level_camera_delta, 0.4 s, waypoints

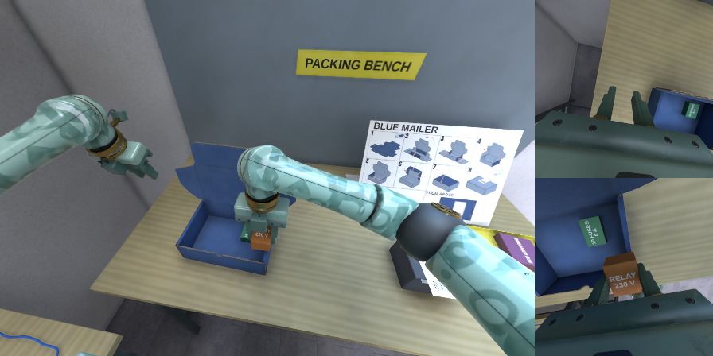R -12 433 255, -1 100 -8, 99 0 -16, 45. L -331 356 401, 6 94 35, 99 0 -17, 29. Base. Head 9 43. Camera 1406, 0 68 73, 100 0 0

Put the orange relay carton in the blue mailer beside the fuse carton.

R446502504500506501499 L500500500500500500500 B500500500
